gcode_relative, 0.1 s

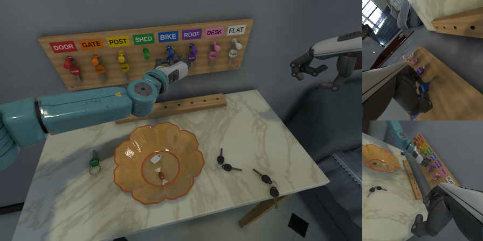R 447 -402 238, 0 0 -100, 80 60 0, 20, tips 17 22 106, 17 72 108, 6 43 74. L 691 -95 214, 100 1 0, -1 100 0, 11, tips 17 -28 107, 18 -64 108, 6 -44 66. Base. Head -13 49. Camera 176 -17 503, 64 -14 -75, -22 -98 0

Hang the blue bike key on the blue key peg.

T2 G91 G1 X1.9 Y0.5 Z-2.4 A0.0 B0.0 C0.0 S8.0
T2 M100 (thumb) 1.1 0.5 -0.2
